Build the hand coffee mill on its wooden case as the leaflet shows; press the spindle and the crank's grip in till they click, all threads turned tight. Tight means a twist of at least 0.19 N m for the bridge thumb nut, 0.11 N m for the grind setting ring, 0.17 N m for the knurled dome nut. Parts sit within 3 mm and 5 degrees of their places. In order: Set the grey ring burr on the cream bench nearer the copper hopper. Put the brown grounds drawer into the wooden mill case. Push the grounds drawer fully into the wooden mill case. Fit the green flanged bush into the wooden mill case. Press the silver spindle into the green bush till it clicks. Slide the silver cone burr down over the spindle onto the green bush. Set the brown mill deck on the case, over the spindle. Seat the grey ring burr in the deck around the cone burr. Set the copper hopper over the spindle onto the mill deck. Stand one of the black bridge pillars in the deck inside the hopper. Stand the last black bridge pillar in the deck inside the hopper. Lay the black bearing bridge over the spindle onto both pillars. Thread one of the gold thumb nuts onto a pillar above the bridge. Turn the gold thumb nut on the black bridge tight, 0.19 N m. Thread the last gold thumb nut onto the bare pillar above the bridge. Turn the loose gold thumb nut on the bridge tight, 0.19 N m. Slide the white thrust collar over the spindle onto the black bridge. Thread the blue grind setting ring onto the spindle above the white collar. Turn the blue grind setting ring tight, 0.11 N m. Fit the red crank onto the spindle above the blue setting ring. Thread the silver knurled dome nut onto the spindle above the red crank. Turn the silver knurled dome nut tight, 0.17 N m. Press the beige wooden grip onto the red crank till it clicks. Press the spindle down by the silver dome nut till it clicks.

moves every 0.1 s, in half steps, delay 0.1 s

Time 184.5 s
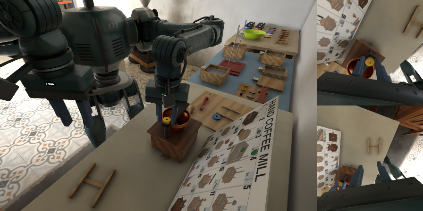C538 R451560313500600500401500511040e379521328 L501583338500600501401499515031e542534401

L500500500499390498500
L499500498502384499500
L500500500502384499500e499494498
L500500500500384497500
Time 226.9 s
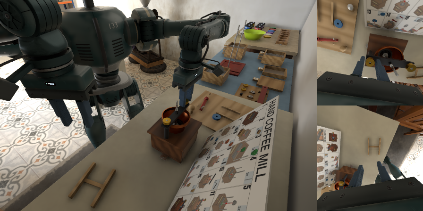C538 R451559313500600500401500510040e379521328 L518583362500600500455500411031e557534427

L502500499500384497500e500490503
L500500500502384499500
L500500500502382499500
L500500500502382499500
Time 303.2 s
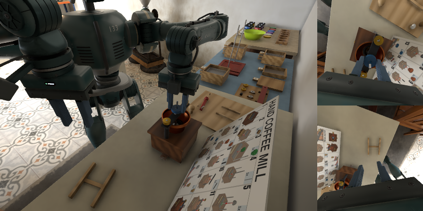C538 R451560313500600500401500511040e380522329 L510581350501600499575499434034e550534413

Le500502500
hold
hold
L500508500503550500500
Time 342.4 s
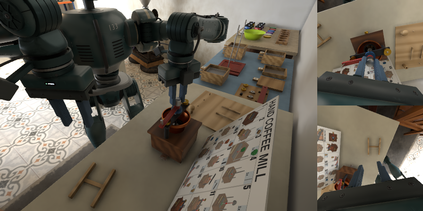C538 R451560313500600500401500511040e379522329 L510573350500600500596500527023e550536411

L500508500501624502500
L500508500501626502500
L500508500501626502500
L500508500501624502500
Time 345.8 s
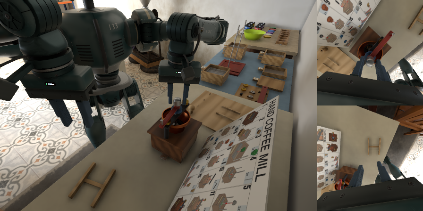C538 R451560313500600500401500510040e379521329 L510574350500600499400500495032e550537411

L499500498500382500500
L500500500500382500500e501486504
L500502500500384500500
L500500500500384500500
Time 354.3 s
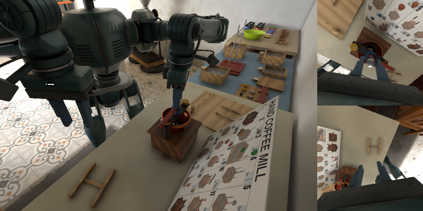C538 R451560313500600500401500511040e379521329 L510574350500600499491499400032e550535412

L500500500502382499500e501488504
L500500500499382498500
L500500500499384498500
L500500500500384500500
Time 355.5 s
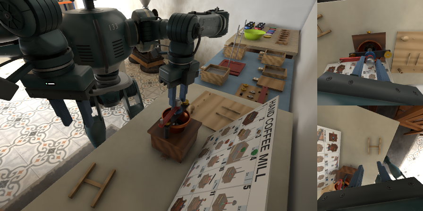C538 R451560313500600500401500510040e379521329 L510574350500600500567500574032e550530413

L500500500499384498500e498490501
L500500500500384497500
L500500500502384499500
L500500500500412500500e500490503
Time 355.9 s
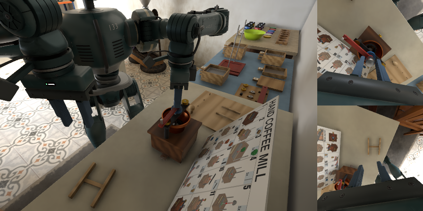C538 R451560313500600500401500511040e379521329 L510574350500600500490500599032e550529413

L500498500500456500500
hold
hold
L502502499500502500493
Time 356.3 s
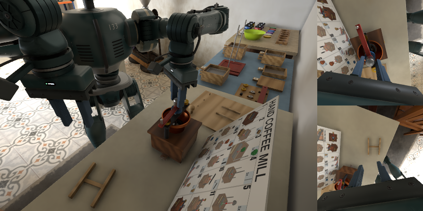C538 R451560313500600500401500511040e379521329 L510574350500600500461500592032e549527413

hold
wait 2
L500500500500500500497
hold
L500500500500500500490
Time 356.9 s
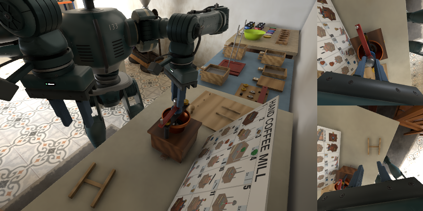C538 R451560313500600500401500511040e379521329 L510574350500600500462500592024e549527413

L500500500500500500490
L500500500500500500490
L500502500500528500500
L500506500498574501500
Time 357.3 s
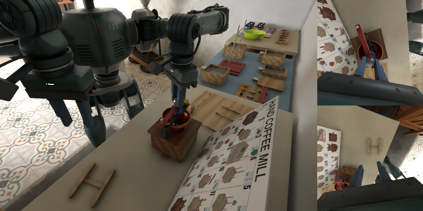C538 R451560313500600500401500511040e379521329 L510574350500600500463500593024e550528413

L500508500498606501500
L500508500501616502500e502510499
L500508500501616502500e499508496
L500508500501618502500e499510496
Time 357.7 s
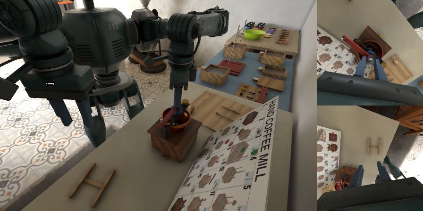C538 R451560313500600500401500510040e379521329 L510574350500600500534500594024e550530413

L500508500501618502500e502512499
L500508500501618502500e500512497
L500508500501618502500e502512499
L500508500501618502500e502512499
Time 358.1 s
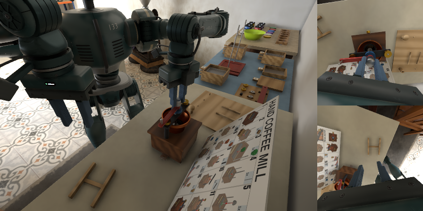C538 R451560313500600500401500511040e379521329 L510574350500600500592500538024e550531413

L500508500501618502500e500512497
L500508500501616502500e500512497
L500508500501616502500e500512497
L500508500501618502500e500512497
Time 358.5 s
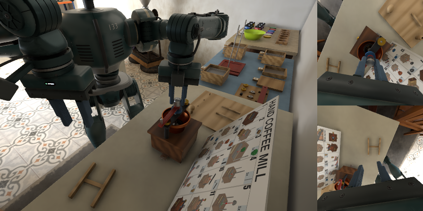C538 R451559313500600500401500511040e379521329 L510574350500600500591500458024e550533412

L500508500501618502500e501508502
L500508500501618502500
L500508500501618502500
L500508500501618502500
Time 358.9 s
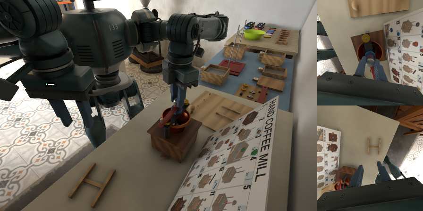C538 R451560313500600500401500511040e379522329 L510574350500600500529499404024e550535412

L500508500501618502500e500510497
L500508500501616502500e502502503
L502508499501618502500
L502508499501618502500
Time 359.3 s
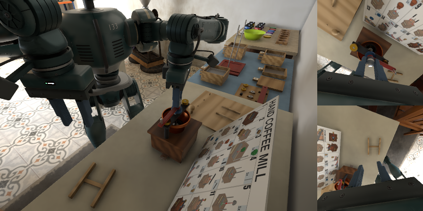C538 R451560313500600500401500511040e379522329 L510574350500600500449500414024e550536412

L502508499500618500500
L500508500498618501500
L500508500500618503500e502504503
L500508500501616502500
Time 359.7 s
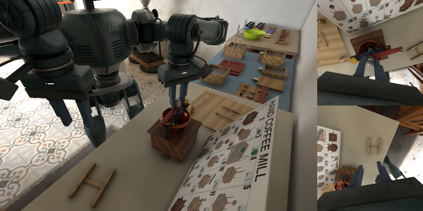C538 R451560313500600500401500511040e379522329 L510574350500600499400500490024e550537411

L500508500500588500500
L500508500500544500500
L502508499501512502500
hold
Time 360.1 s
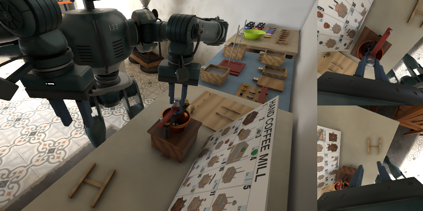C538 R451560313500600500401500510040e379522329 L510574350500600499404500529024e550538411

hold
L502500499500500500500
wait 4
L500500500
hold
hold
hold
L500500500500500500510
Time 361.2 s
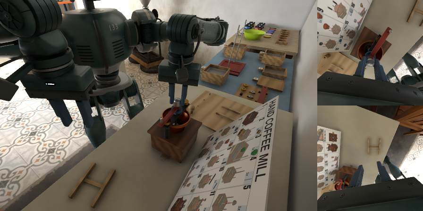C538 R451560313500600500401500511040e379522329 L510574350500600499405500530024e550538411

L500500500500500500508
hold
hold
L500500500500486500500
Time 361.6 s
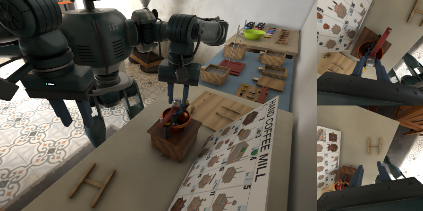C538 R451560313500600500401500510040e379522329 L510574350500600499405500530032e550538411

L500500500500444500500
L499500498502406499500
L499500498502386499500
L500500500500384500500e501488504
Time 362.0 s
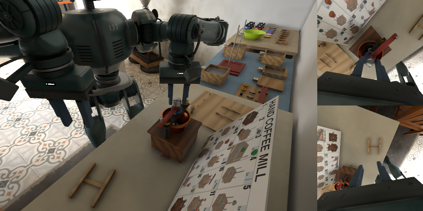C538 R451560313500600500401500510040e379522329 L510574350500600500401500485032e550538411

L500500500499382498500
L500500500500384500500
L500500500500384500500
L500502500502382499500
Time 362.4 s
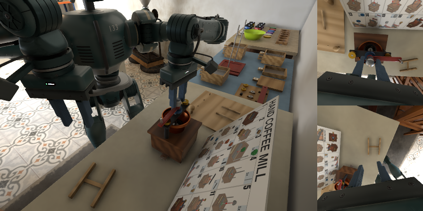C538 R451560313500600500401500511040e379522329 L510574350500600500445499417032e550536412

L500500500502382499500e499492498
L500500500500384500500
L500500500499384498500e501486504
L501502502502384499500
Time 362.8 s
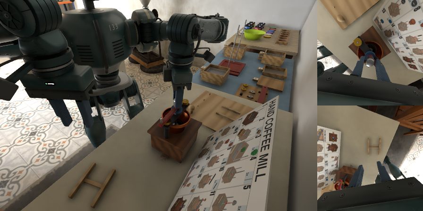C538 R451560313500600500401500510040e379522329 L510574350500600499525500403032e550534412

L500500500502382499500
L500500500500382500500
L500500500499382498500e500490503
L500500500500384500500
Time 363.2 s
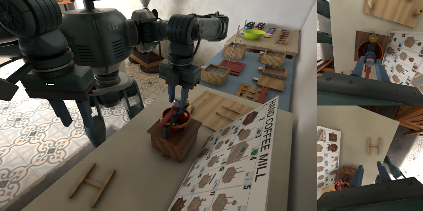C538 R451560313500600500401500511040e379522329 L510574350500600500589500454032e550533412

L500500500500384500500
L502500499500382500500e500488503
L500500500502382499500
L500498500502384499500
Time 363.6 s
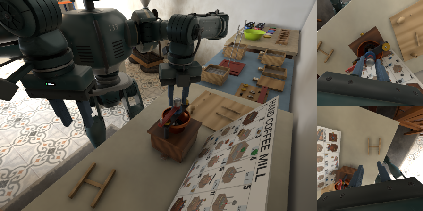C538 R451559313500600500401500510040e379522329 L510574350500600500594500535032e550531413

L500500500500384500500
L500500500499384498500
L500500500499382498500e498488501
L500500500500382500500
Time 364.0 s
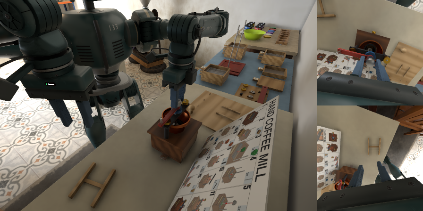C538 R451560313500600500401500510040e379522329 L510574350500600500538500592032e550530413

L500500500500382500500
L500500500500398500500e499486506
L500498500500440500500
L500500500500478500500
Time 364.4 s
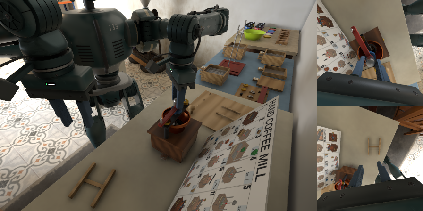C538 R451560313500600500401500511040e379522329 L510574350500600499464500593032e549527414

hold
hold
L500500500500500500494
hold
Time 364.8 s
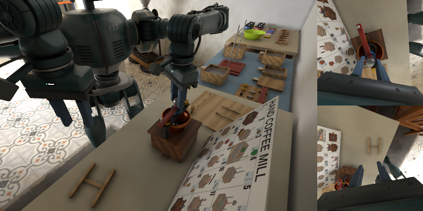C538 R451560313500600500401500511040e379522329 L510574350500600500460500592032e549527414

L498500501
hold
L500500500500502500496
hold
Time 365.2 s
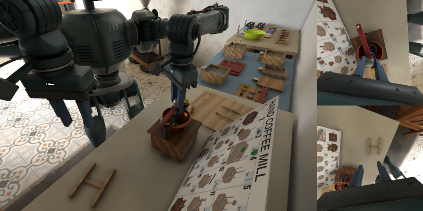C538 R451560313500600500401500510040e379522329 L509574350500600500460500592024e549527414

L500500500500500500490
L500500500500500500490
L500500500500514500490
L500504500500554500500
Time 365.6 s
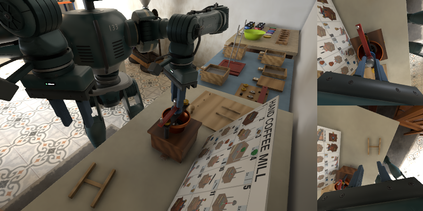C538 R451560313500600500401500510040e379522329 L510574350500600500461500592024e549527414

L500506500500594500500
L500508500500614500500
L500508500500618500500e502510499
L500508500501618502500e502508499
